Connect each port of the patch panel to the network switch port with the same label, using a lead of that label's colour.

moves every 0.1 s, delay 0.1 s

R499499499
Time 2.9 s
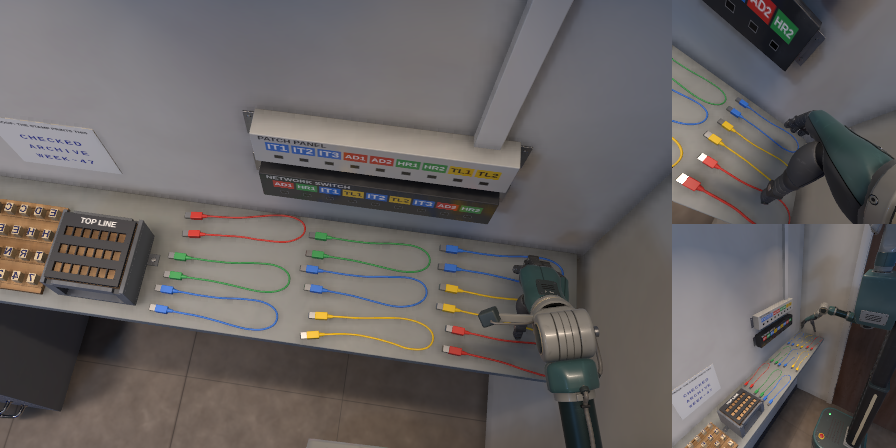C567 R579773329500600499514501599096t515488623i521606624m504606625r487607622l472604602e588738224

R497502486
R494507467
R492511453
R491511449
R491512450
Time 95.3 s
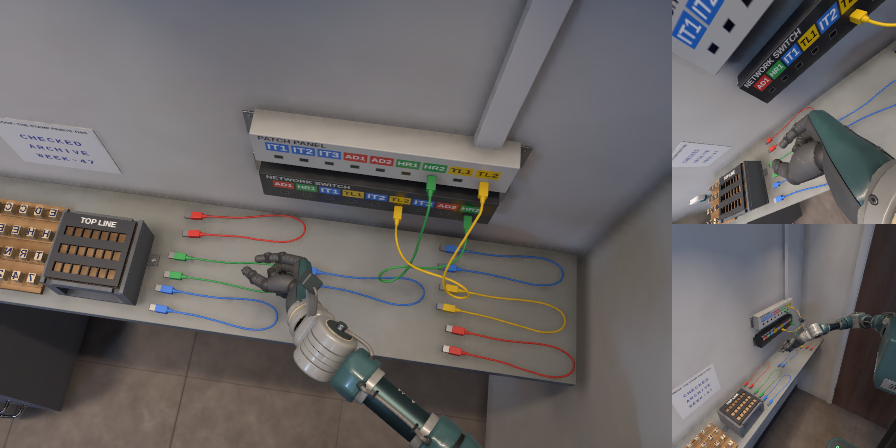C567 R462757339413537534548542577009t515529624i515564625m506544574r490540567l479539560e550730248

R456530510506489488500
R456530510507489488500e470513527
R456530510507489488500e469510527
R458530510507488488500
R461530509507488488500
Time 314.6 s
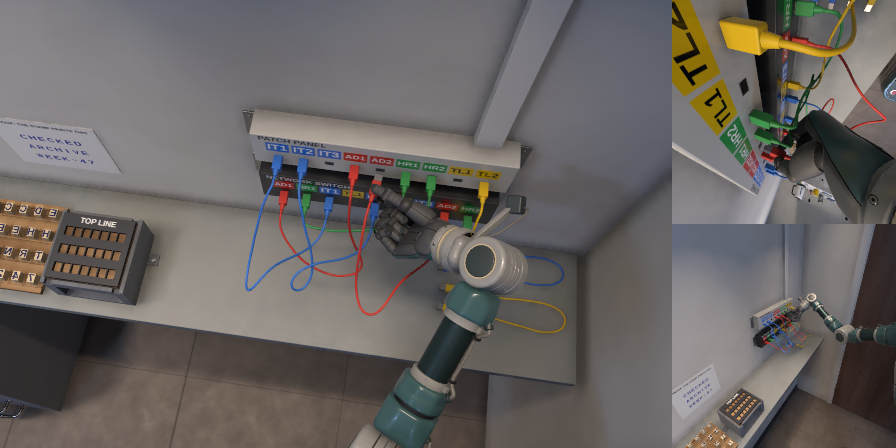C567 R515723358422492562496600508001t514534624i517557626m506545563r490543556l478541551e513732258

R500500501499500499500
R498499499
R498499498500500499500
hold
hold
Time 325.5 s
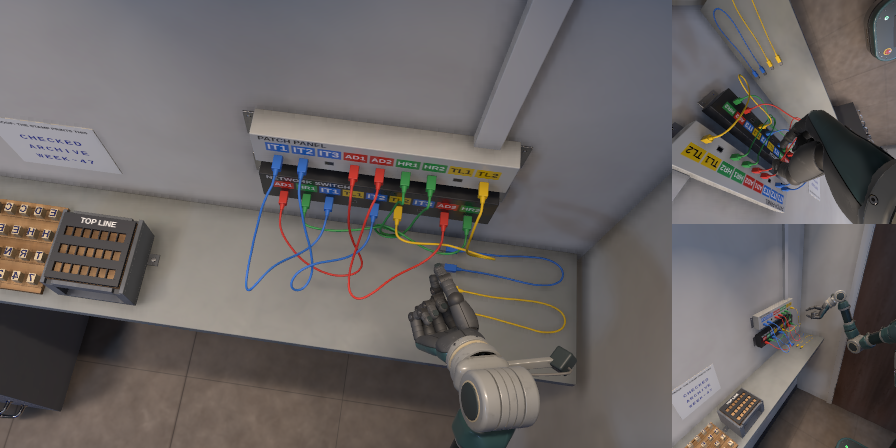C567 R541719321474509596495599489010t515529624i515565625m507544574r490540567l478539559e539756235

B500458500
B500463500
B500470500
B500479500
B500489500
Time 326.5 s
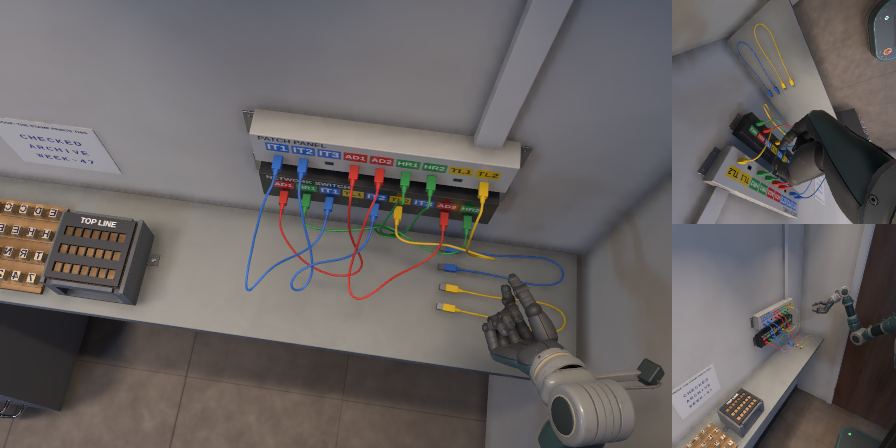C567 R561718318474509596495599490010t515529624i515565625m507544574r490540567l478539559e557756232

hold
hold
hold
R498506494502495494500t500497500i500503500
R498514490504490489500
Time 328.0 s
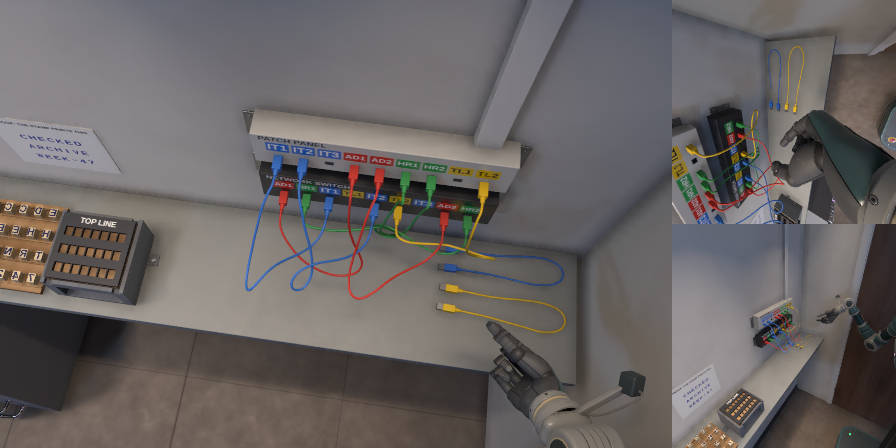C567 R559738306438515577543589517014t515526624i515567625m507544574r490540567l478539559e563765205

R498519495505488487500
R498520497505488487500
R498521498505488486500
R498521499505488486500
R498521501505488486500
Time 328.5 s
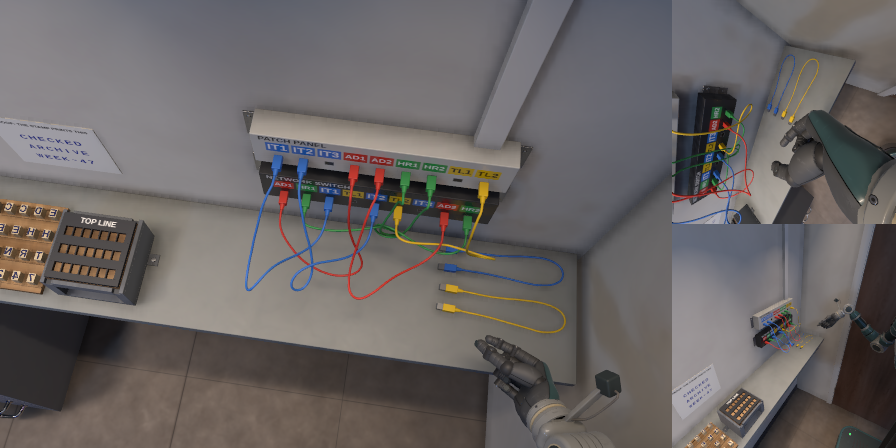C567 R558749304426526562557574537014t515526624i515567625m507544574r490540567l478539559e565766196

R498522502505488487500
R498522503505487487500
R498523505505487486500
R498523506505488486500
R499523506505488486500
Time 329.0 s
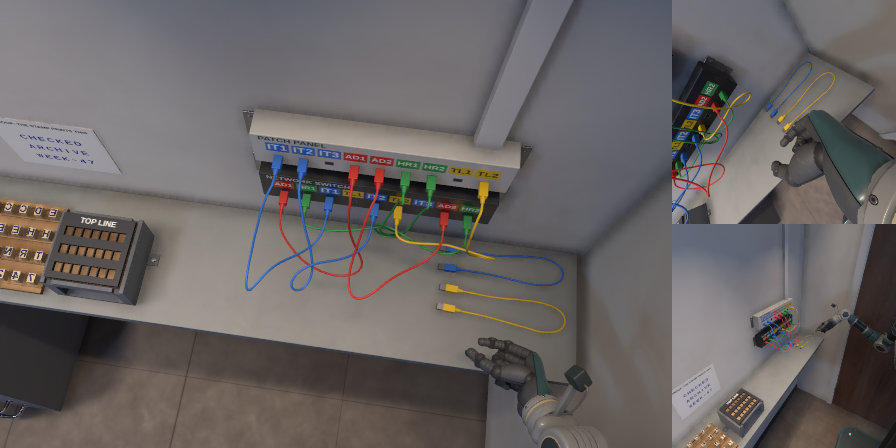C567 R557762305421539547561555557014t515526624i515567625m507544574r490540567l478539559e566765194

R499523506505488486500
R498523506505488486500
R498523506505488487500
R498523507505488487500
R498523509505488486500
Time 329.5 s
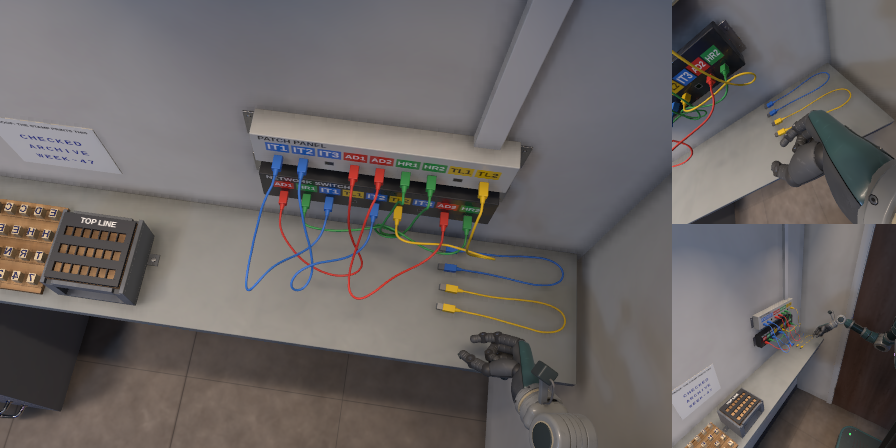C567 R557776309423555533557534575014t515526624i515567625m507544574r490540567l478539559e567764195

R498523512506488486500
R500522519506488486500
R501520526505489487500
R502514532504491489500
R502509536503493492500
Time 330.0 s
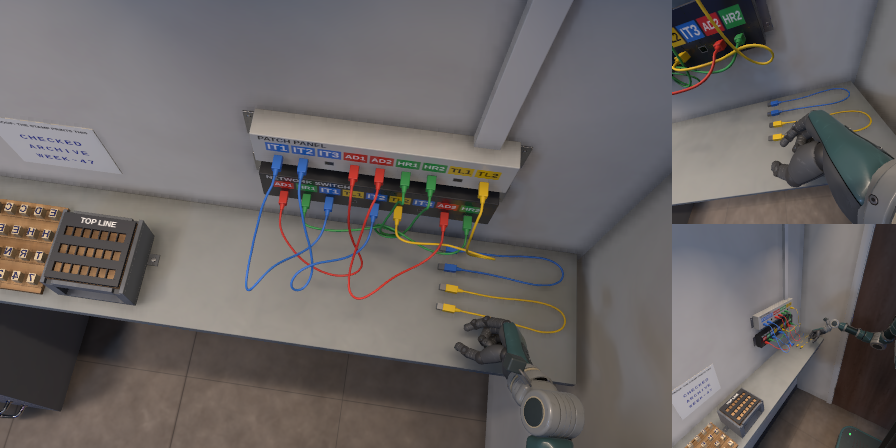C567 R558788319432570523544514589014t515526624i515567625m507544574r490540567l478539559e567762206

R504505538502494493500
R504504537502495494500
R504504537503495494500
R503505537503495494500
R504504538502496494500
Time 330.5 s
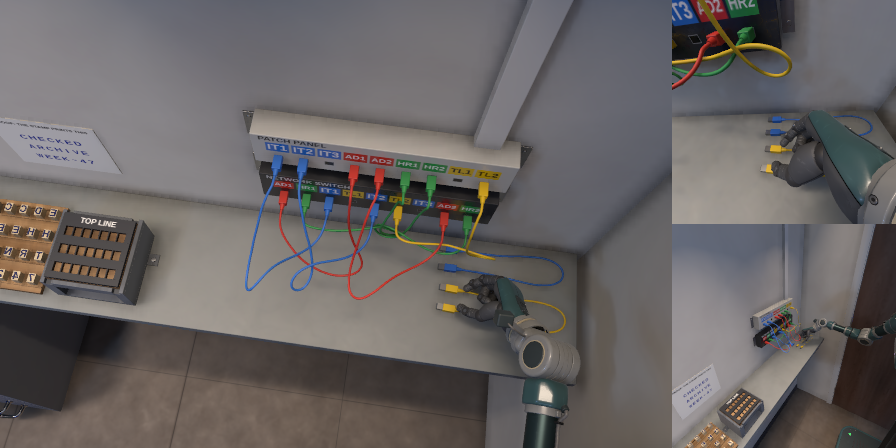C567 R561792339438576519535505594014t515526624i515567625m507544574r490540567l478539559e563755229

R503504535502496494500
R501502521
hold
R500499498
R499499498500500499500
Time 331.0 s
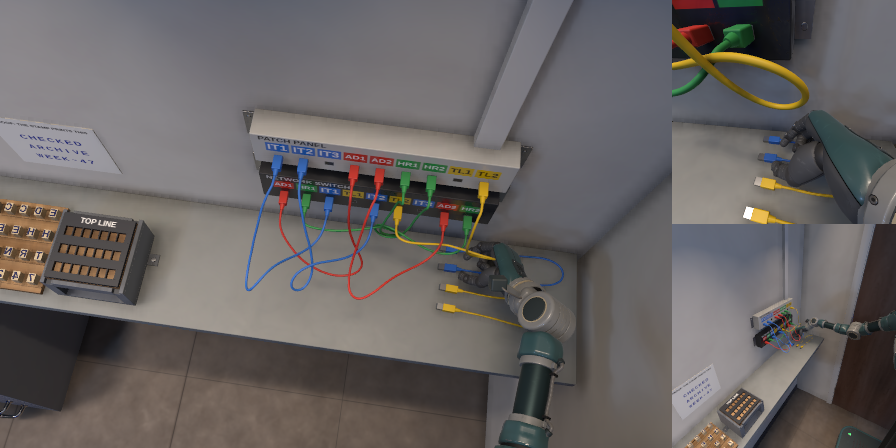C567 R562794351442579518530501595014t515526624i515567625m507544574r490540567l479539559e559748241

R499499499
hold
R498500499t500499500i500501500
R493506501500501500500
R488512503500502500500
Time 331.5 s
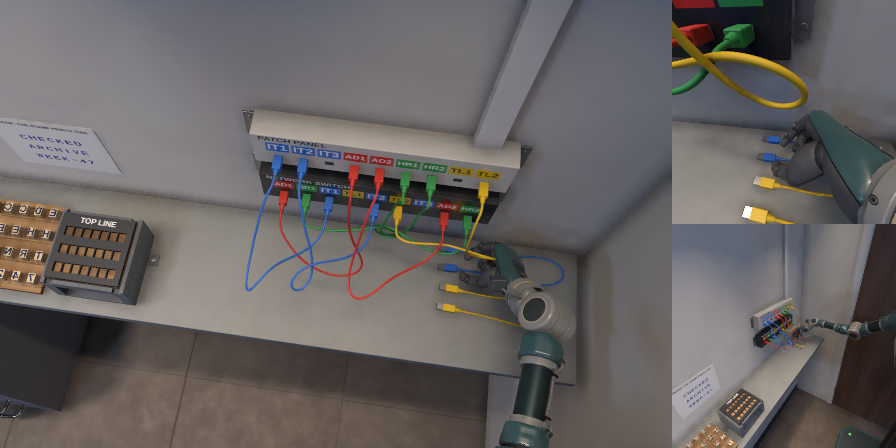C567 R562794351442580518530501595015t515526624i515567625m507544574r490540567l479539559e558747241

R487515503500502500500
R491514502
R494512500500501500500
R496509499
R498505499
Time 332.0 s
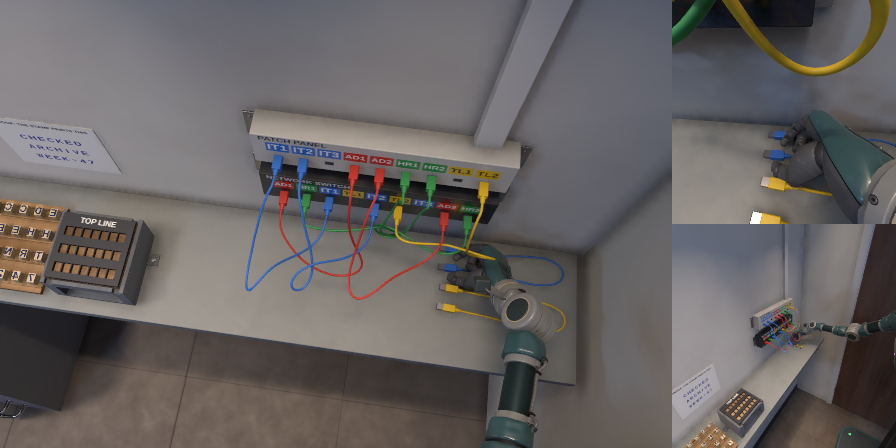C567 R558802353443580519532501595015t515526624i515568625m507544574r490540567l479539559e554748243

hold
hold
R498501498t499502500i499498500
R498502498500499499500t499504500i499496500
Ri500496500
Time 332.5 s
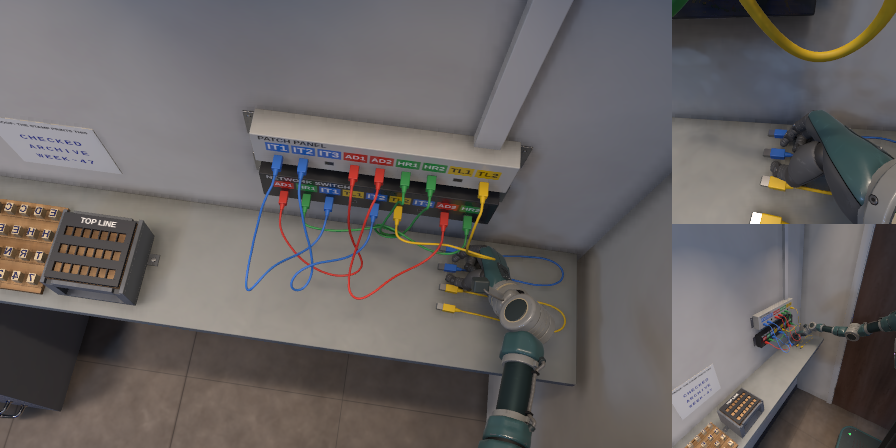C567 R558802353443580519532500595014t516527624i515567625m507544574r490540567l479539559e554748244

Rt499504500i500495500
Rt499504500i500495500
Rt499504500i500495500
Rt499504500i501494500
Rt499504500i501494500
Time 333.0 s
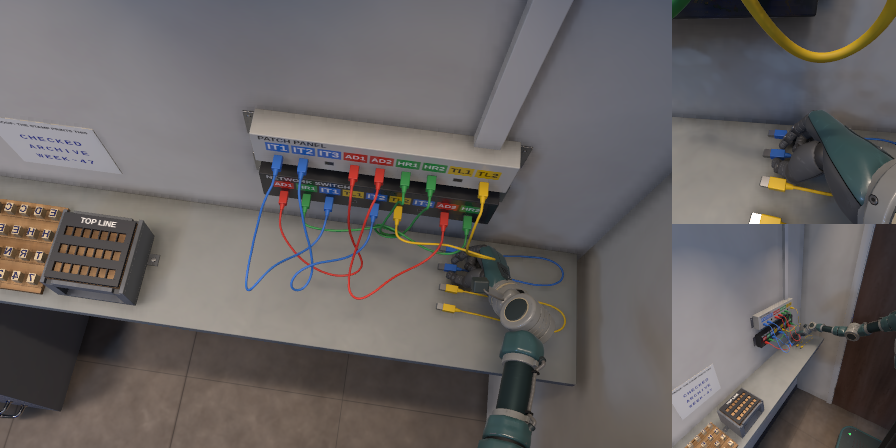C567 R558802354443580519532500595006t516532624i516561626m507544574r490540567l479539559e554748244

Rt499505500i501494500
R499501496t499502499i500496499
R501492488t499507498i501491497m500500499r500500498l500500499
R504482477t500512495i502486494m500500497r500500497l501500497
R508474464t501515495i502486494r500500497
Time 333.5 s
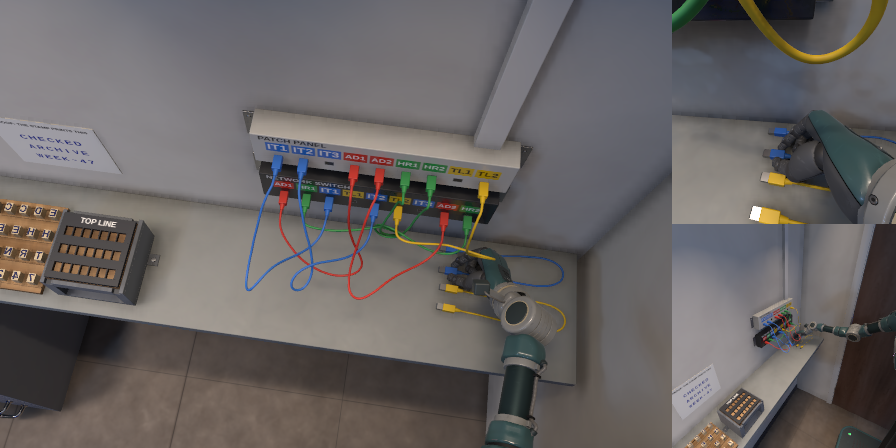C567 R559799349443580518532501595003t516533624i516557626m507544573r490540565l479539558e557752237

R510473454t501516495i502486495m500500497r500500497l501501497
R510471452m500500497r500500497
R509468456500499500500m500500497r500500497l500500498
R505460466500498501500m500500497r500500497l500500498
R501452476500496501500
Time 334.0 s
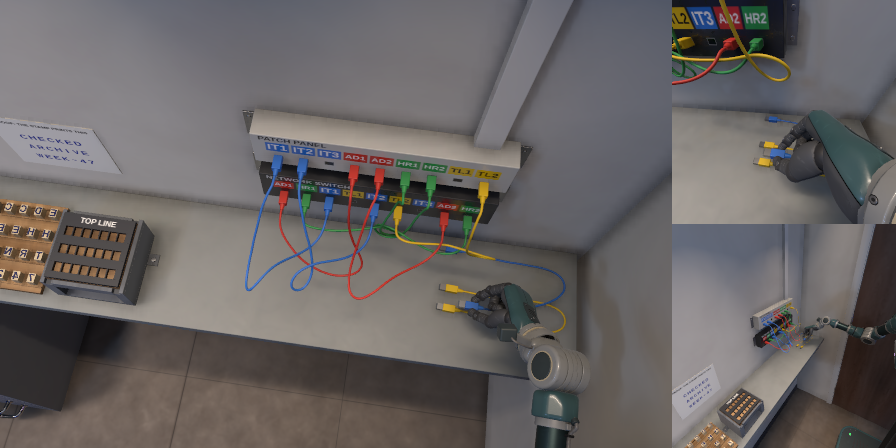C567 R564783327443580519531500595002t516534624i516558626m507544568r490540560l479540554e570757214

R498446485500495500500m500500497r500501497l500501498
R496444492500496500500
R494443495500496501500m500500497r500501498l500501498
R494444495500496501500
R495444495500495500500m500501498r499501498l500501499
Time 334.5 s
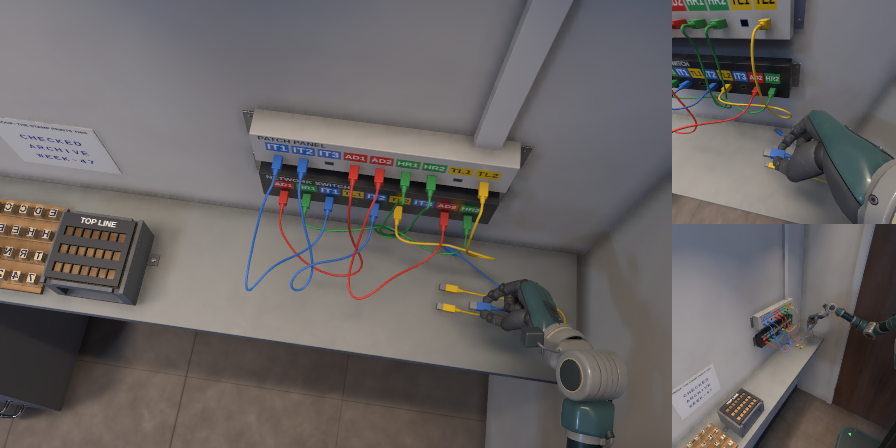C567 R562754322442580514524500597002t516534624i516558626m507544564r490541557l478541551e578749215

R495444495500495500500
R494444495500496500500t501512496i502487495r499501499
R494444495500496500500t501508498i501491497
R494444494500496500500t501506499i501493498r500501500
R494444494500496500500t501507498m500499501r500500501l501499501
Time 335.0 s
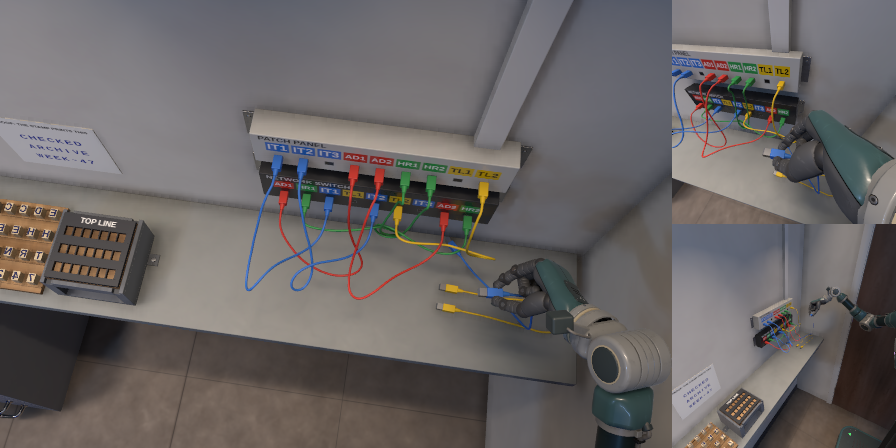C567 R560724320441580510517500599004t516533625i516558626m507545563r490542556l478542551e583736225

R491445495500496500500
R486447496500496500500m500499502r500500501
R474454498500496500500
R462464500
R451477503
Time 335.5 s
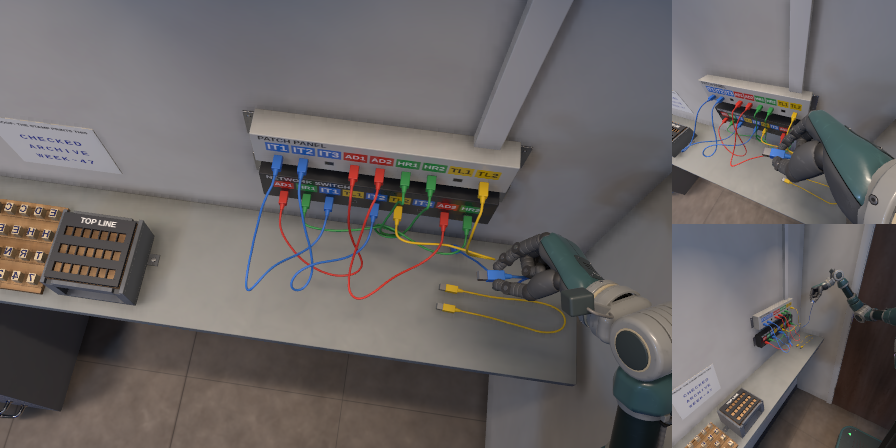C567 R550699318441580506511501599003t516533624i516558626m507544565r490542557l479541552e581723237

R446488505500499500500
R444494505
R444495505l500500501
R444496505
R443496505
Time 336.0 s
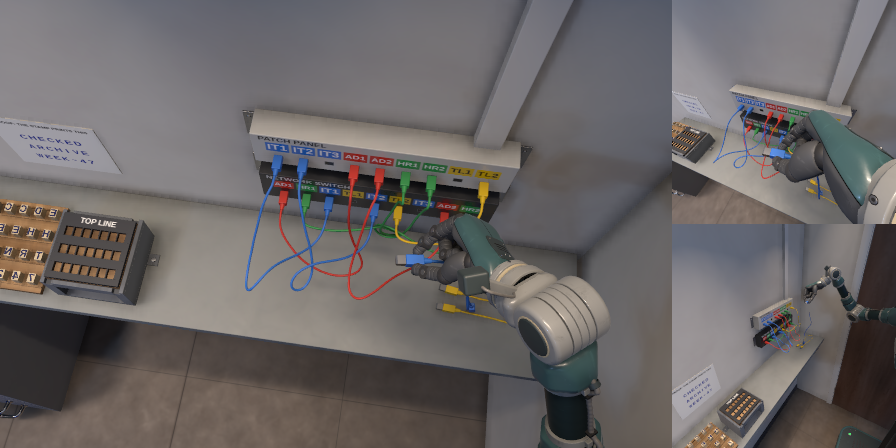C567 R521695322441581505510501600003t516533624i516558626m507544565r490542558l478541552e571722249

R443496505
R444495505
R444495505
R445497504
R453505502500502500500
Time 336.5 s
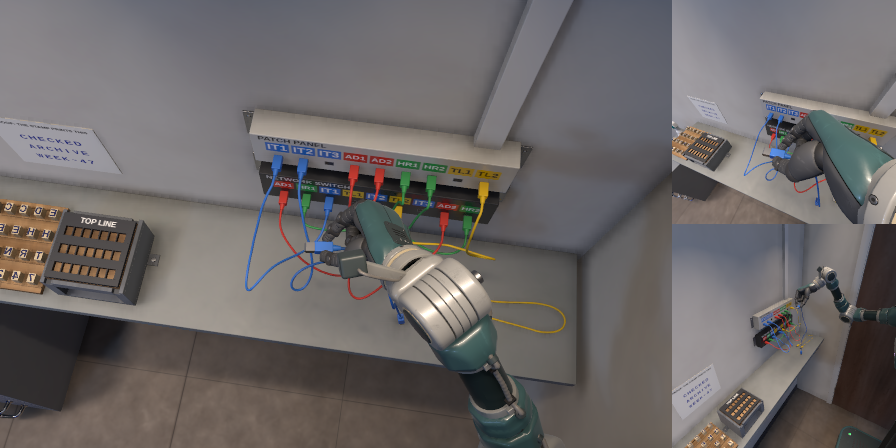C567 R492693325441581505510501600003t516533624i516558626m507544565r490542558l478541553e555719260

R466514500500504501500
R495527495501505501500
R522536491501506500500
R537540489500508500500
R537540490500509501500
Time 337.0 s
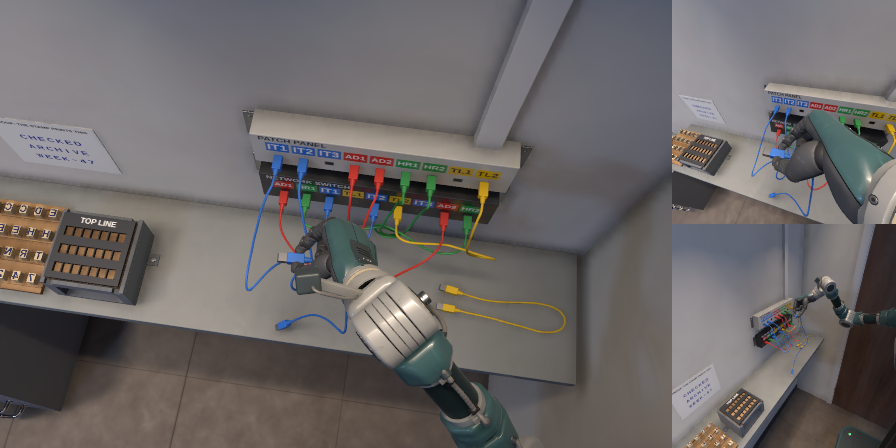C567 R492708323441580512520500598003t516533624i516558626m507544565r490542558l478541553e558730254

R535539491500512501500
R534537491500515500500
R532533492500517500500
R529530493500518500500
R526526494500519500500
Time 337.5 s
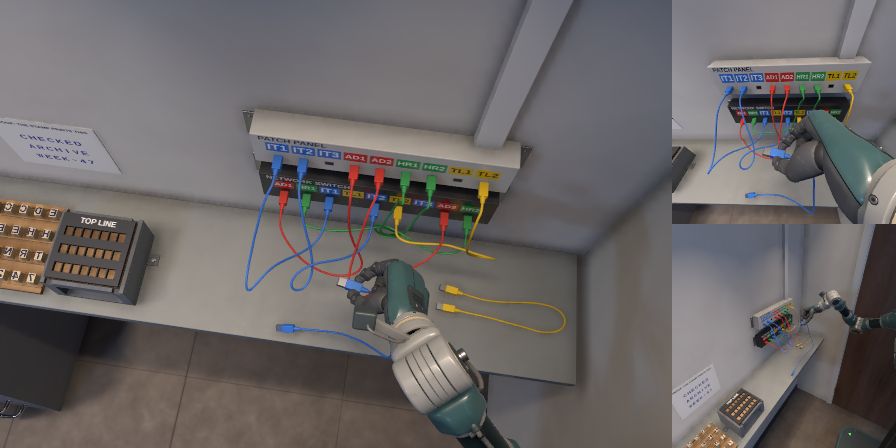C567 R511727320446579528546500589003t516533624i516558626m507544565r490542558l478541553e568743237

R524524495500520500500e508511479
R522522496501519501500
R521521497501519501500
R517519498500519500500
R513516500500519500500
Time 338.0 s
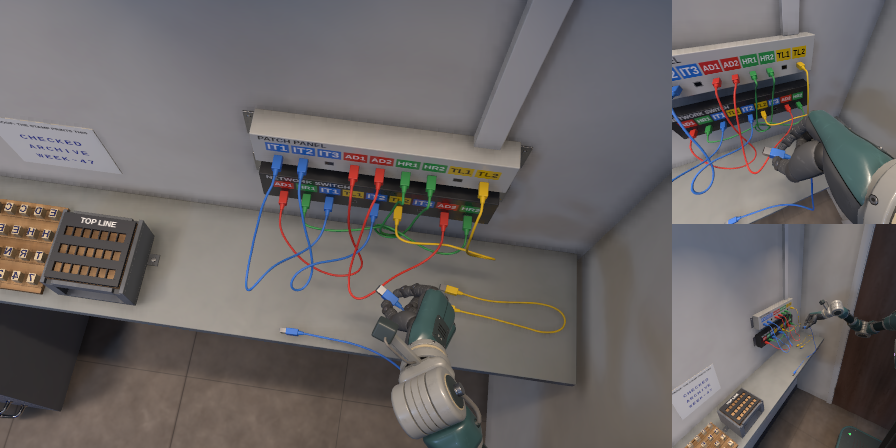C567 R524739319458578546575500567003t516533624i516558626m507544565r490542558l478541553e570749228

R510514502500519500500i501492497
R508512503500519500500
R505510504500519501500
R503508505500520501500i501493498e484504513
R501507507500520500500
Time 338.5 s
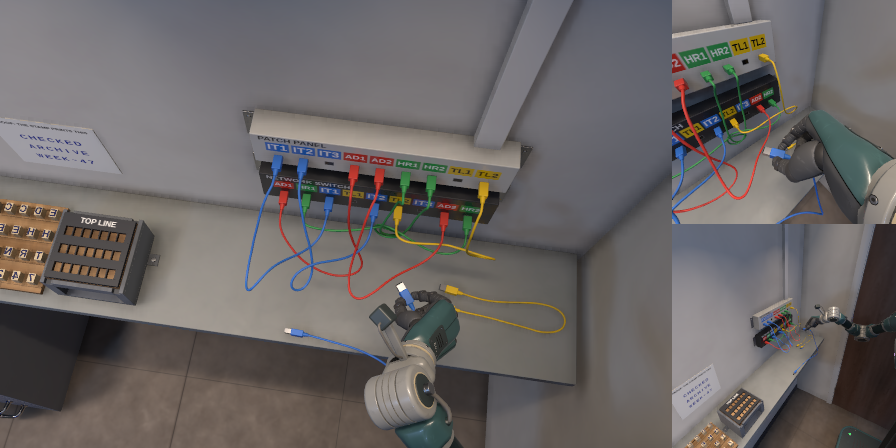C567 R529745321476578558593502536003t516533624i516558626m507544565r490542558l478541553e562753231

R501506509500519500500
R501507512501519501500
R502506517501519501500
R502506526500519500500
R503505536500518500500e473486530
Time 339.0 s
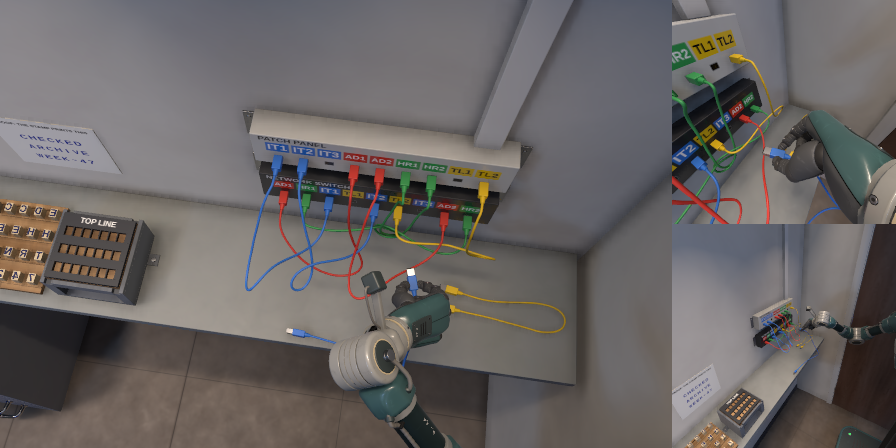C567 R532749330497577564600503501003t516533624i516558626m507544565r490542558l478541553e549753241

R503506540500514500500i501492497e476483528
R504506540500509500500t500509498i501490497m500500499l500500499e479483525
R504507536501504500500t500510497i502489496m500501498r500500499e483484520
R504506531t501512497i502488496l500501499e488486515
R502503518501500500500t501513496i502486495r500501499
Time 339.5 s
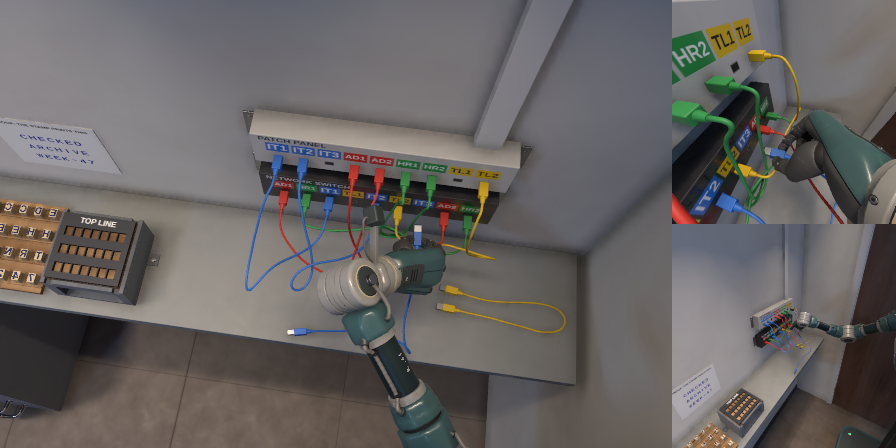C567 R534753351507577564599502486003t516533624i516557625m507545564r490542557l478541552e539745253

R500501505t500515495i502485494r500501499
Rt500513496i502487495
Rt500508498i502491498m500500499
Rt500506498i501493498m499500500
Rt500507498m500499501r500499501l501499501
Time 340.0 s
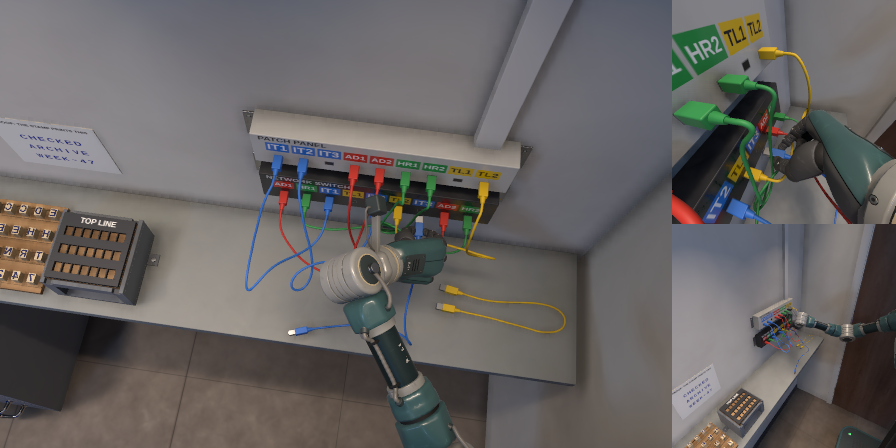C567 R535753353507577564599503486003t516533624i516558626m507545563r490543556l478542551e538744254

Ri501492497
Rm500500501
R499499499
R499498502499501498500
R499496504498501496500
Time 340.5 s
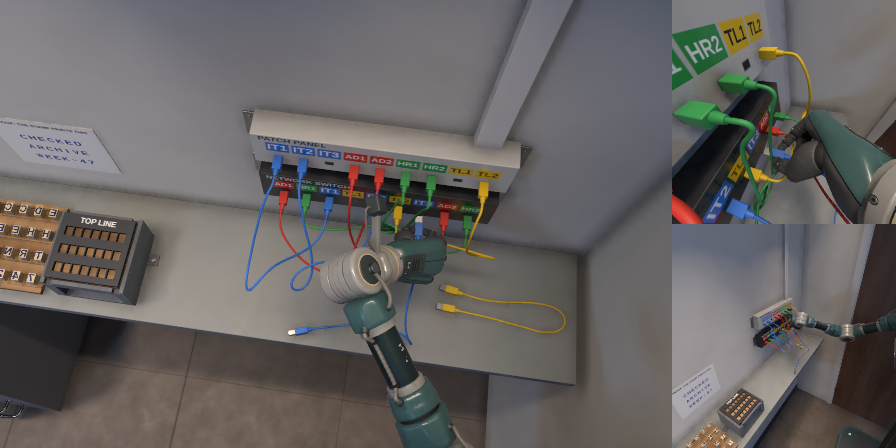C567 R535753353508577563599502486003t516533624i516558626m506545564r490542557l478541552e538744255

R499496505498501495500
R499496505499501496500
R500497504500501497500
R500499503
R499501501
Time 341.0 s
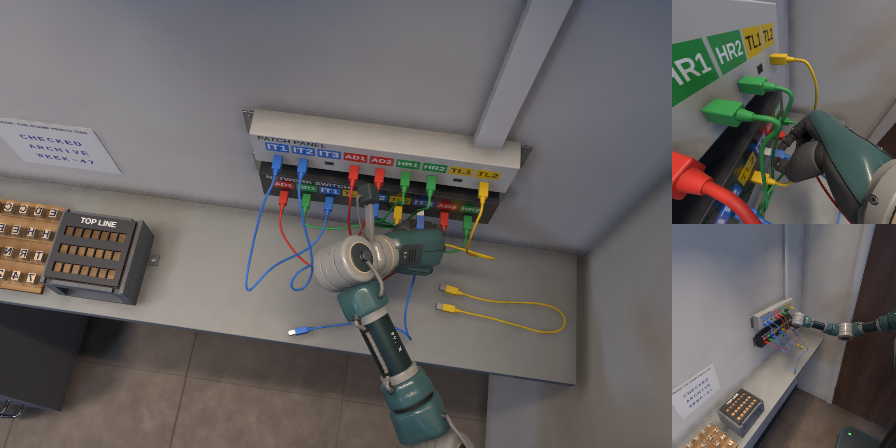C567 R535752356514577562599495484003t515533624i516558626m506545564r490542557l478541552e536741257

R499503501t501509498i502490497
R499505501t501511497i502489496
R499505501t502512497i502488496m500500499r500501499l500501499
R499501500t502514496i502486495
R499496500t502512497i502488496
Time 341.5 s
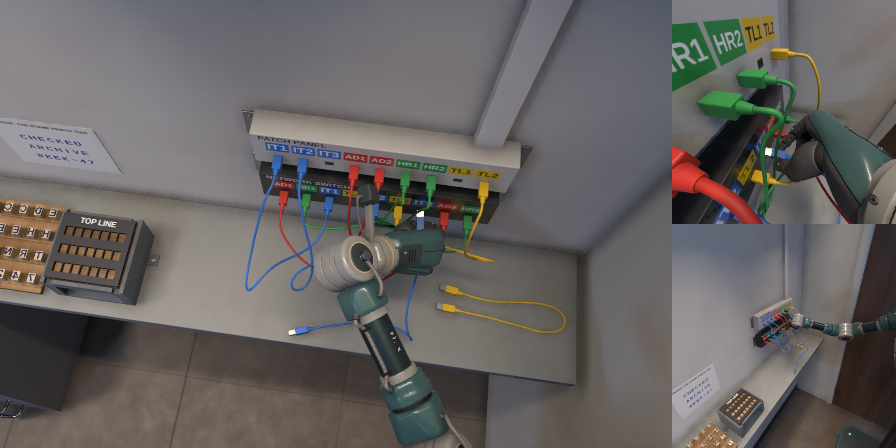C567 R536754356514577562599495484002t514534624i516557626m506545564r490543557l478542551e536741257

R499494500t502513496i502486495m500500499r500500499
R498495500t503515496i503485495
R498498501t503515495i502484494
R499501501
R499501502t503515495
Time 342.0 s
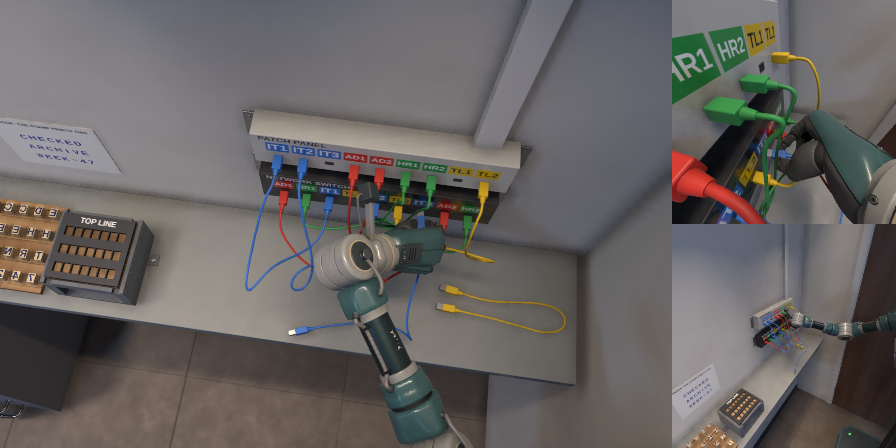C567 R536753356514577562599495484002t513534624i516558626m506545563r490543556l478542551e535741257

hold
hold
hold
hold
hold
R498499499
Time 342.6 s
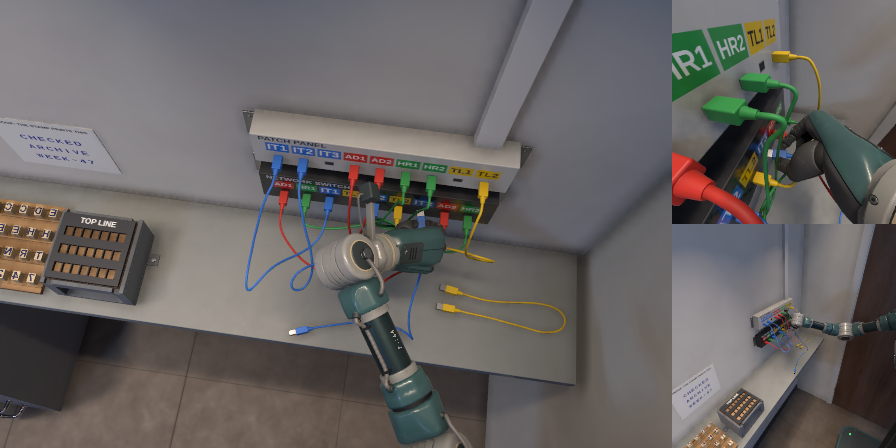C567 R536753356514577562599495484002t512535624i516558626m507545563r490543556l478542551e535741257

R497498497
R497498497
R497497496t503513496i502486495
Rt503508498i502490497
Rt502507498i501491497m500500501
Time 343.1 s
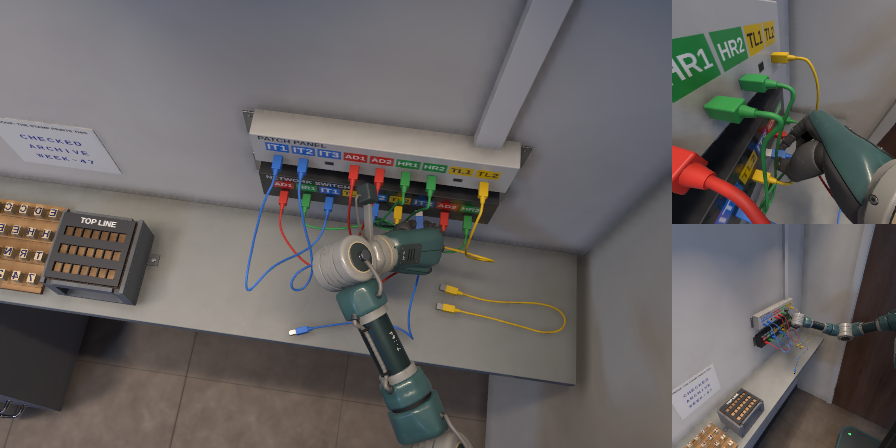C567 R535752356514577562599496484002t514534624i516558626m506545563r490543556l478542551e536741257

Rr500500501l501499501
Rm500500502
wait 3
R499499498
hold
hold
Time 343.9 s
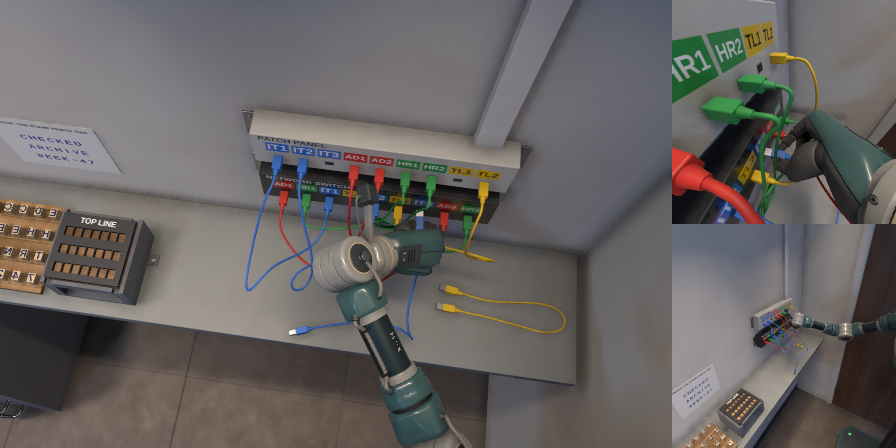C567 R535752355514577562599496484003t514533624i516558626m507545565r490543557l479541552e536741257

hold
R500500500500502503500
R501500500500504505500
R500500500501503504500
R499500501
R499500501
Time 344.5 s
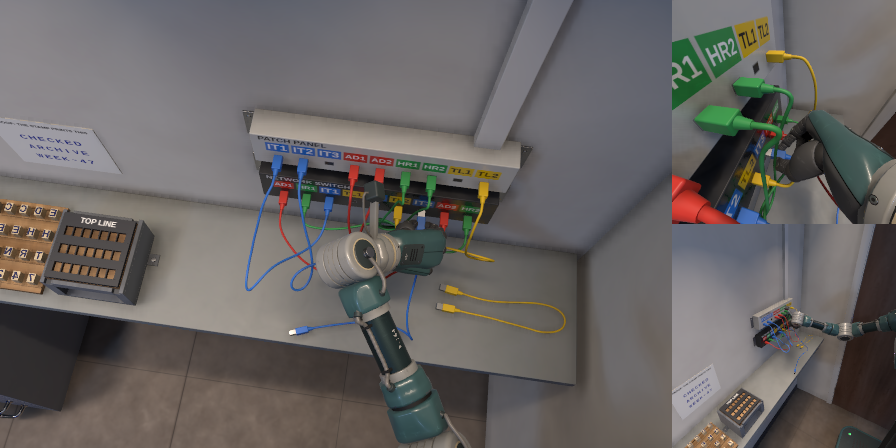C567 R536753356512578562598501480003t514533624i516558626m507545565r490543557l479541552e535741257

R499500501
R499499501t502509498i502490497
Rt502511497i502489496m500500499
R500499501t502512497i502487496r500500499l500501499
R500499502t502514496i502486495m500500498
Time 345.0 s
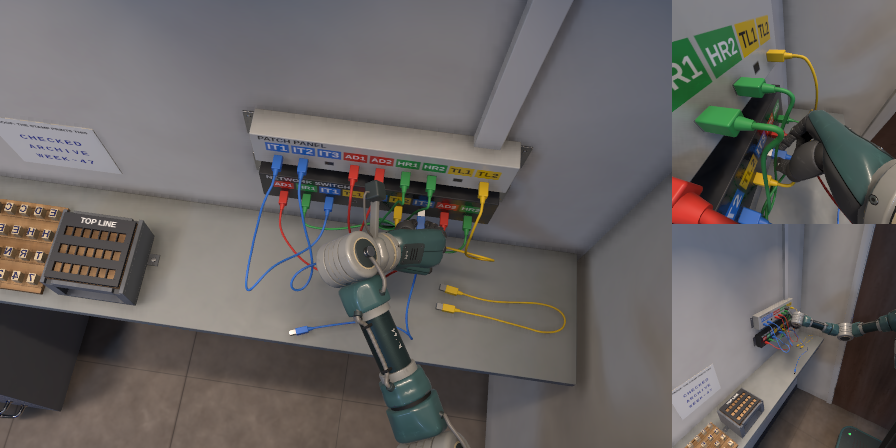C567 R536753356512578562598501480003t513533624i516557626m507545564r490543557l479541552e534741258

R500499502t503515495i503485494
R499499502t503514496i502486495
Rt503512497i502488496
R498499500500500500500t503513496i502486495
Rt504515495i503484494
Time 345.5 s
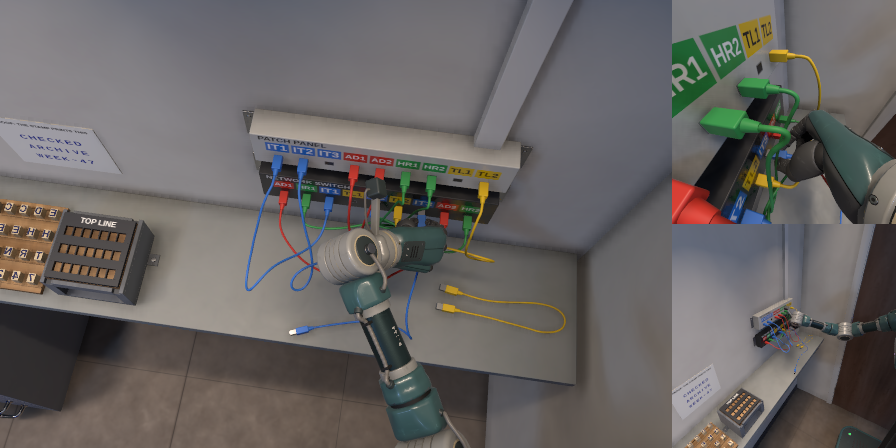C567 R536753357512578562598501480002t512534624i516558626m507545563r490543556l478542551e534740258

Ri503483494
Rt504516495i503482493
Rt504517494i503481492
R498498501
Rt504518494
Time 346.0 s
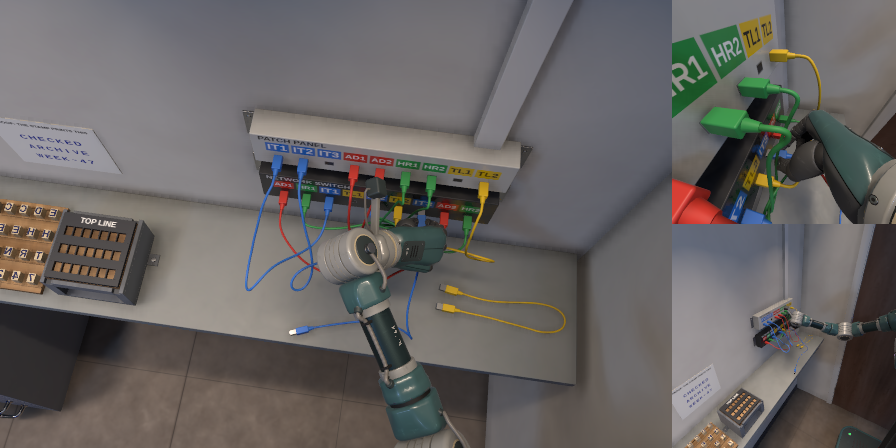C567 R536753357512578562598501480002t513534624i516557626m507545563r490543556l478542551e534740258

R497499502
R498499502
R498499502
R498499503
hold
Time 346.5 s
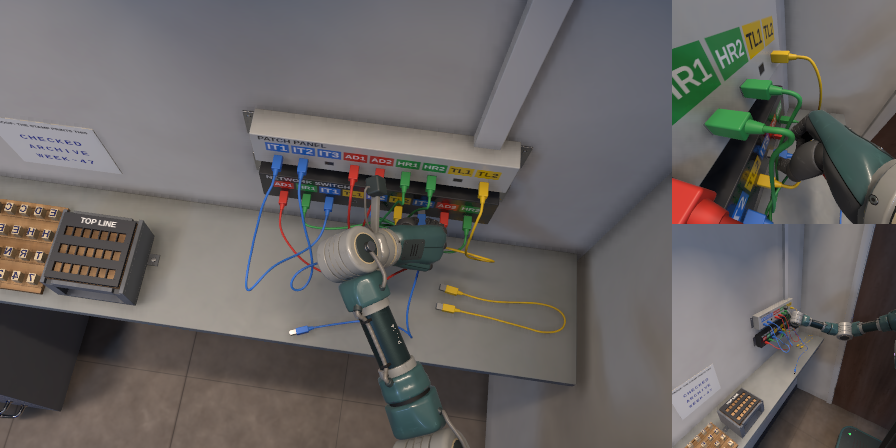C567 R536753357512578561598501480001t512535624i516558626m507545563r490543556l478542551e533739259

R498499503
hold
hold
hold
hold
R497500500507501498500t505524490i505474488
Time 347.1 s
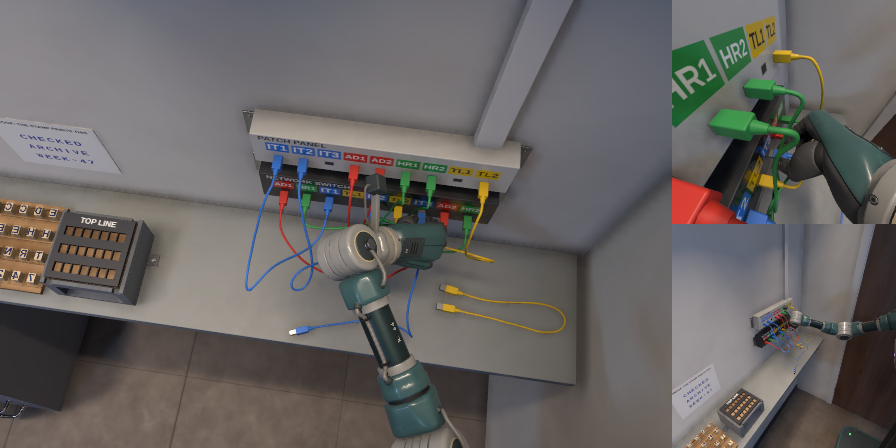C567 R536753358512578561598501480001t512535624i516558626m507545563r490543556l478542551e533739259

R497502498514502497500t506526489i506472487
R497502498518501497500t506526489e508516488
R497501498518501497500
R497502498518502497500
R497502498518502497500i506471486
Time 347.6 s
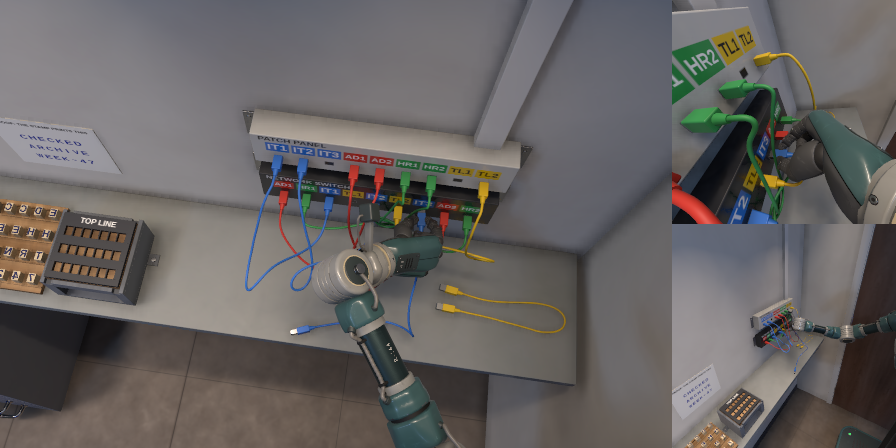C567 R536753358518557580597502477000t512536623i516558626m507545563r490543556l478542551e536747253

R497502499517502497500
R497501499516501497500
R498501501511501498500
R498500503
R498499505
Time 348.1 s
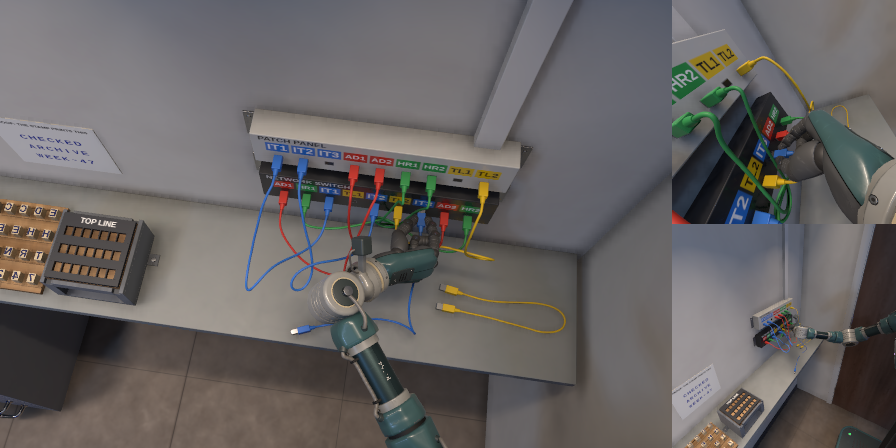C567 R535753358522538590597504475000t512536623i516558626m507545563r490543556l478542551e536751250

R499499507
R499499508
R499500509
R500500510
R500500511
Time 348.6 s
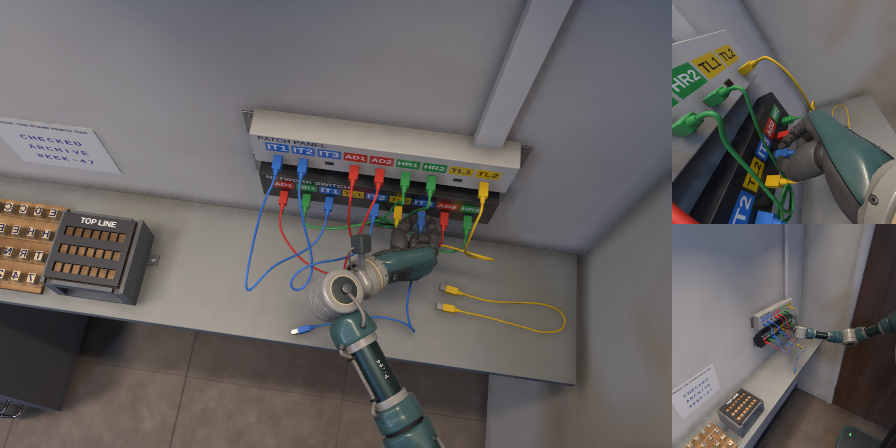C567 R535753359522538590597504474000t511537623i516559626m507545563r490543556l478542551e535750251

R500501512
R500501512
hold
hold
hold
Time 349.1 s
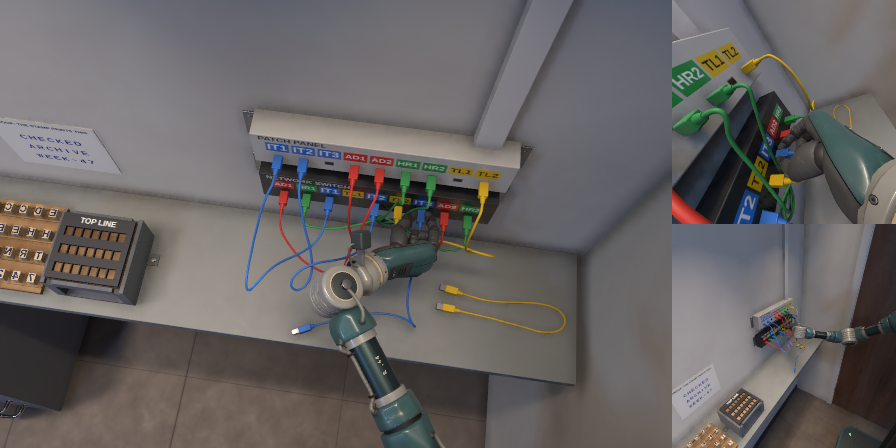C567 R535753360522538590597504474000t511537623i516558626m507545563r490543556l478542551e534749251

hold
R500500504t507522491i505473488m500500501e505498501
R499500500t506511496i503486494m500498503r499500503l501498502
R499500499t504498500i500500498m500500506r500499504l501498506
R499499499t504493501i499506499m500499506r500498506l501498508
R498496493t503492502l500499506
